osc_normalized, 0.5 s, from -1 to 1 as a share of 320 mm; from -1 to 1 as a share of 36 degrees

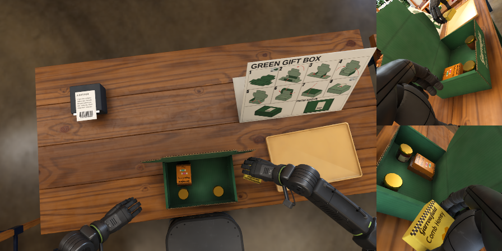R 477 -179 912, -1 0 -100, 39 92 0, 53, tips 12 7 105, 18 72 105, 3 72 105, -10 72 102, -24 71 92. L 388 251 943, 9 -15 -98, -49 85 -18, 52, tips 12 -7 105, 18 -72 105, 4 -72 105, -11 -72 102, -23 -74 92. Base. Camera 518 44 1851, 16 -1 -99, -10 -100 0

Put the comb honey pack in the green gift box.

[0.034, 0.318, -0.104, 0.002, -0.001, 0.480, 0.06, 0.000, 0.000, 0.000, 0.000, 0.000, 0.000, 0.000, 0.000, 0.000, 0.000, 0.000, 0.000, 0.003, -0.008, -0.001, 0.000, 0.003, -0.001, 0.000, 0.000, 0.000, -0.30, 0.000, 0.000, 0.000, 0.000, 0.000, 0.000, 0.000, 0.000, 0.000, 0.000, 0.000, 0.000, 0.000, 0.000, 0.000, 0.000, 0.000, 0.000]
